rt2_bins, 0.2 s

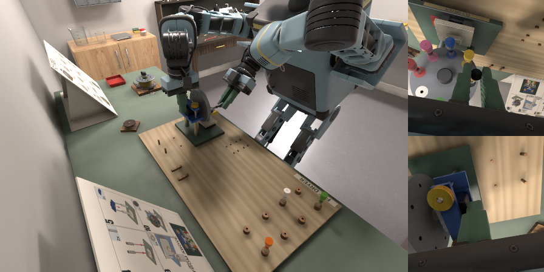R 587 -37 135, 0 0 -100, 100 1 0, 0. L 446 8 124, 71 0 -70, 0 100 0, 14. Base. Camera 856 522 522, -41 -65 -64, -83 55 -3

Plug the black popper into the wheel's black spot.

0 128 128 128 128 128 128 255 131 128 128 128 128 128 254 128 128 128
